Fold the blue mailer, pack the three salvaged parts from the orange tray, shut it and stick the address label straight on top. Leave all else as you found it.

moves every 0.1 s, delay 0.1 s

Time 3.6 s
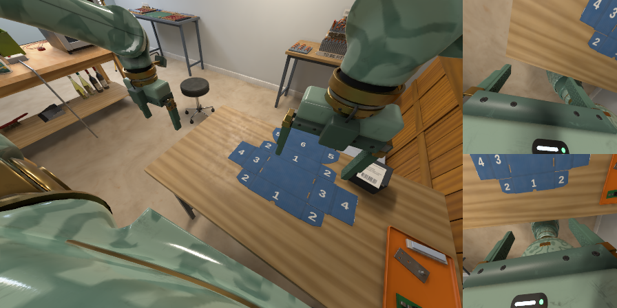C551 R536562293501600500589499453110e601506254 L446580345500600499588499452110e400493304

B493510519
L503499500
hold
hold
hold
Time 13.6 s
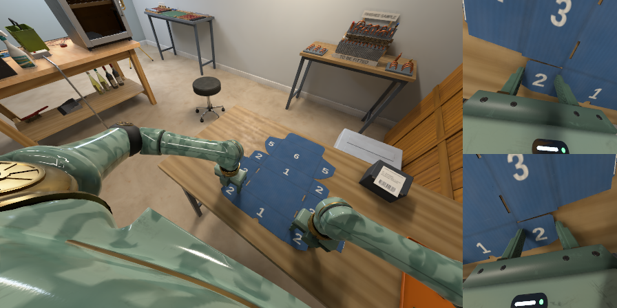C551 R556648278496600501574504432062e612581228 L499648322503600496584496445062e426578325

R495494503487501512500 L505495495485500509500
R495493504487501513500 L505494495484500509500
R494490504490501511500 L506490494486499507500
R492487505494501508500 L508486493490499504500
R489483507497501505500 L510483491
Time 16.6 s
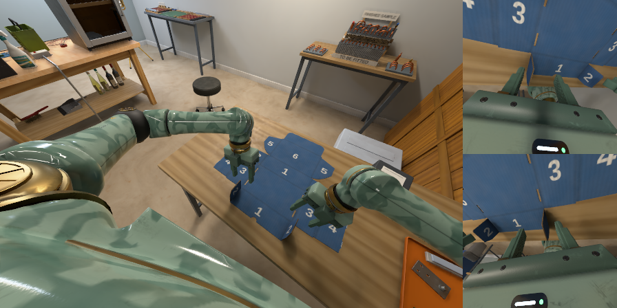C551 R554627289470595501573524436059e615574230 L510627324509595471579475444060e432570331

R547509519501498489500 L506509551511502502500
R546514522502498489500 L510514550512502501500
R543517526502498489500 L514518548511502501500
R538519529502497491500 L519520545510503500500
R532522532502496493500 L523522540508504500500
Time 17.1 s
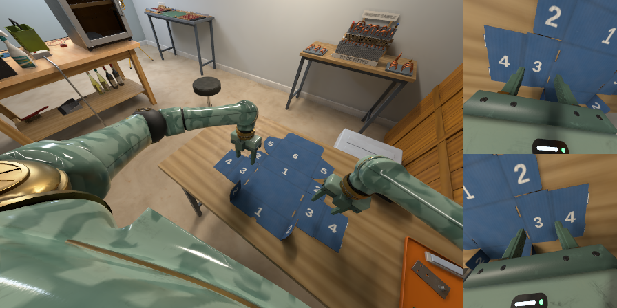C551 R578634300488599503579511439059e616572232 L515634350505599488578488438060e443571332

R527525531502495494500 L524524534506505500500
R520523526501496496500 L521523526505504500500
R513520520501497497500 L516521518504503500500
R506515512501498498500 L510515510
R502510506 L505510504
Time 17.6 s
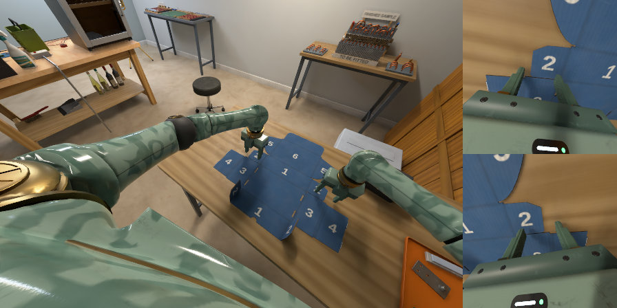C551 R590645314495600503583506445059e608576241 L526646364504600495573493432060e463574327

R500505502 L502505501
hold
hold
hold
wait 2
R497501501 L500501500500501500500
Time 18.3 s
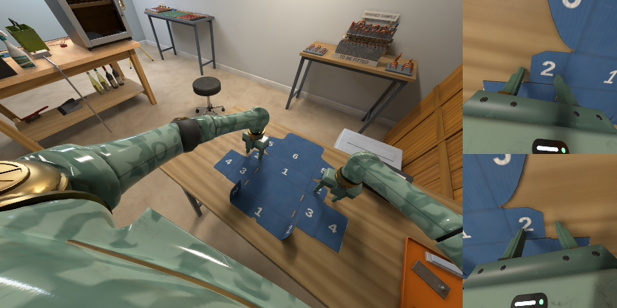C551 R590648315495600504584506445059e606577243 L527648364505600496573494432060e467574326

R493503504 L500503502
R492504505 L501503501
R494503504 L502502500
R496502503 L503502497
R493501505 L505502496
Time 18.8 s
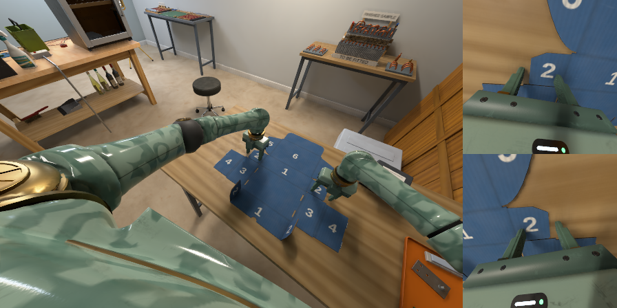C551 R588649317496600503583505445060e605577245 L527649365505600496573494431060e469574326

R491501506 L507502495
R492501506 L509502493
R495501504 L508501494
R497501503
R497501503501500501500
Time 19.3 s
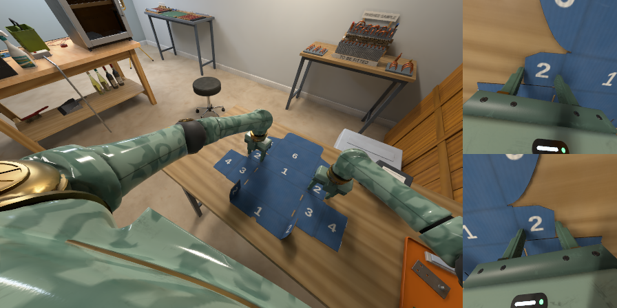C551 R586649318496600503583505445060e603578247 L529649364503600497573496432061e471574325

hold
hold
R496498503 L504498496
R495496503502499500500 L503496497500501497500
R495494503506499497500 L503494498504501494500
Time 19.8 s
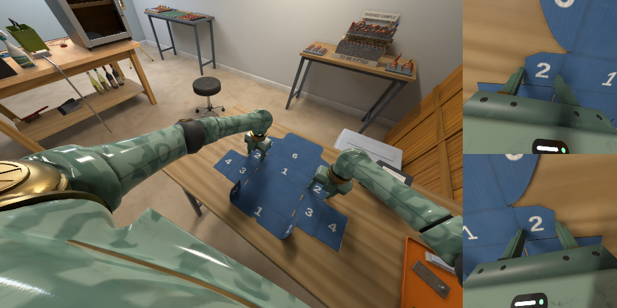C551 R585648318496600503583505445061e602577247 L529649364503600497573496432061e470574325

R495493502511499493500 L503494497509501491500
R495493502515499490500 L504494495513501488500
R495493502516499490500 L504493495513501487500
R494490503513499493500 L506491494510501489500
R492487504509500496500 L507488493506501493500
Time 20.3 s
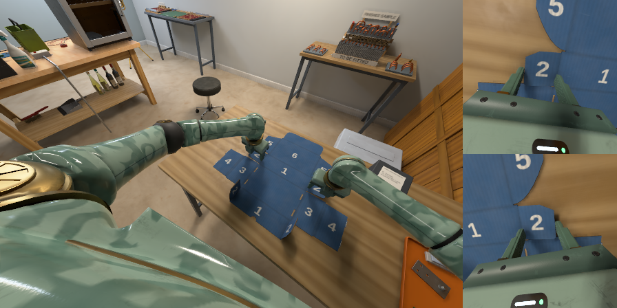C551 R585645319512597523584502446060e606578241 L529646364519597517572498431061e454578327

R490484506 L510484492503501496500
R488482508502499502493 L512481490499500497492
R487481510504502507500 L515481489494498493500
R485483512506504513491 L517484488488496490486
R484487514506502516500 L518487487486499490500
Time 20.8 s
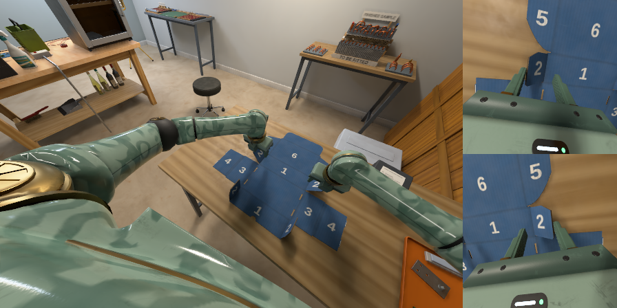C551 R581636322511595530582508443046e608577242 L533637360527595518574492433046e450576329

R482488515506498515492 L519487486487502491492
R480493514505497513500 L519493485489503492500
R480500514503497511496 L519500485490503494496
R481507515502498508500 L519507485492502496500
R482512514501498506500 L519512485495501497500
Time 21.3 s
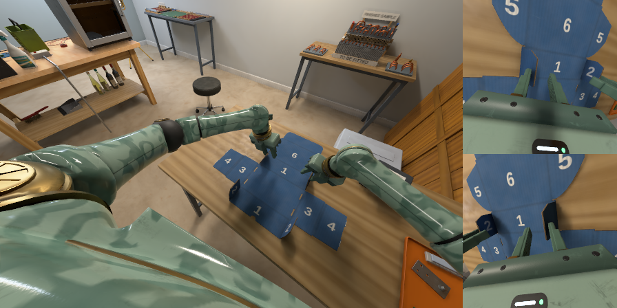C551 R571633330488592537579531447034e606578242 L543634353539592497569468435034e454577328

R483516512 L516516487497501499500
R486518510 L513518490
R491518507 L509518493
R495515504 L505516495
R498508501
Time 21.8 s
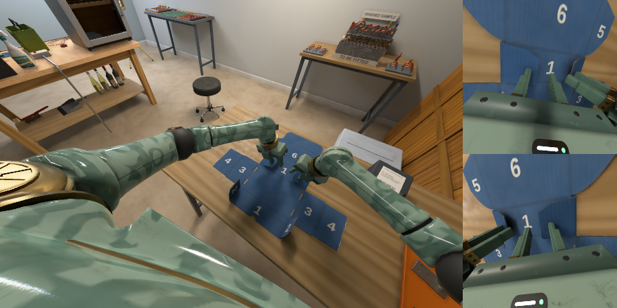C551 R565641335484592537578535448034e599582247 L550642348540591492568465436034e462581324

R500498499 L499498500
R506482495 L493482504
R513468490 L487468510
R520463484499501499500 L480462516501499501500
R524466480498501498526 L475466518502499502526
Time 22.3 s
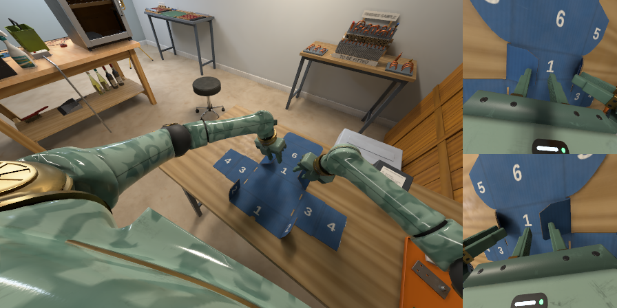C551 R568635333485591537578534448034e602580245 L547635350540591493569465436034e459579326

R521477482498501497500 L477478515503499503500
R515490483497501497500 L480491510502499504500
R516498477495501497500e514491488 L475499509502499505500e484492506
R520501468493501496500 L465501511502499507500
R524504459491501496500 L455504513501499509500
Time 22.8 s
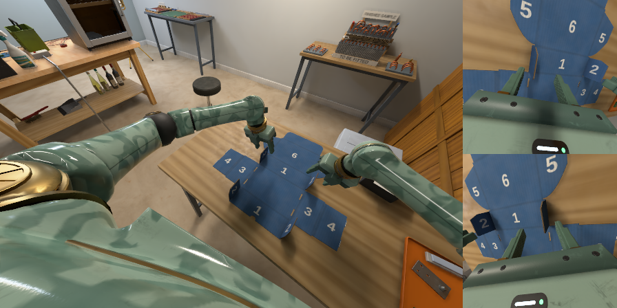C551 R578627322490594532579527444060e611574238 L533628357533594498572473436060e449573330

R526508453489501497500 L448508514500499511500
R525514449488500498500 L445514511499500512500
R521519448488499498500 L446519507499501512500
R514524450489498499500 L449524501499502511500
R508527454490497499500 L454527496499503509500
